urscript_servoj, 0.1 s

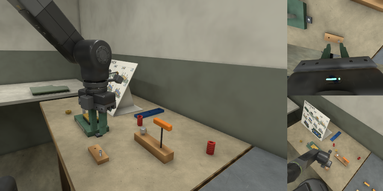R joints -34 25 111 1 44 0, 388 146 100, 0 1 -100, 55 -84 -1, 30. Torso joints 485. Base. Camera 330 -331 342, 38 88 -28, 92 -39 2
servoj([-0.5956, 0.4363, 1.9306, 0.0134, 0.7703, 0.0039])
rq_move(186)
set_torso([0.485])
set_base([0.000, 0.000, 0.0000])

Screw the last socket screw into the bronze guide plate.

servoj([-0.5597, 0.4782, 1.9672, 0.0015, 0.6989, -0.1757])
